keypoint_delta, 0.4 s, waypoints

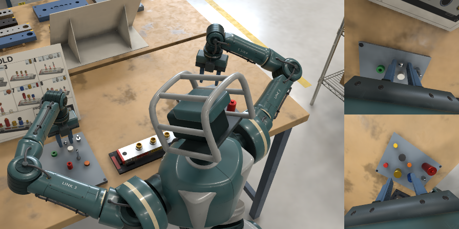R 174 992 1153, 0 100 0, 96 0 -28, 48. L -350 1109 932, 0 100 1, 88 0 48, 28. Base. Camera 1138, 2 72 70, 100 -3 0

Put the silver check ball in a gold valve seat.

L500500500475500486524500513 B500500500
